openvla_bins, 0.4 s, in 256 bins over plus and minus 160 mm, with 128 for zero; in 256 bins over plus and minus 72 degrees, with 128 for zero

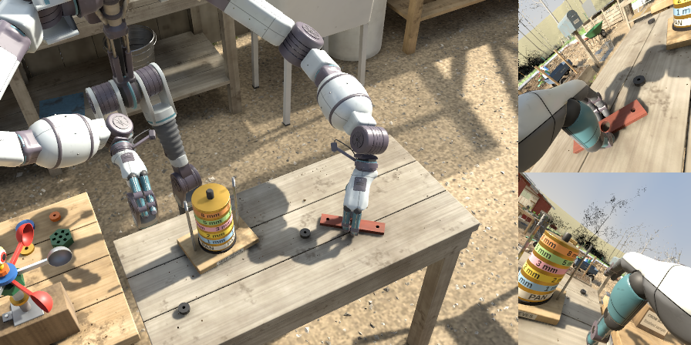R -314 95 1557, 25 95 15, 25 9 -97, 119, tips 21 -14 151, 33 130 154, 9 130 155. L 276 144 1652, 5 72 69, 23 -68 69, 36, tips 22 -29 154, 34 -85 155, 9 -85 155. Base. Camera 2088, -5 -70 -71

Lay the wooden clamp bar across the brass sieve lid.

128 128 128 128 128 128 255 128 128 128 128 128 128 128 128 128 128 128 128 128 128 128 37 131 100 119 126 139 124 127 140 123 128 128 128
